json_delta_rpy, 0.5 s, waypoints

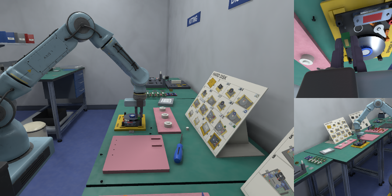R 318 -488 882, 0 0 -100, 0 100 0, 13. Base. Camera -508 -496 1219, 96 -3 -29, -3 -100 0

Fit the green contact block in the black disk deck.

{"arm": {"position": {"x": 0.7, "y": -0.3, "z": -10.5}, "rotation": {"roll": 0.4, "pitch": 0.2, "yaw": -0.2}, "grip": 0.00}}
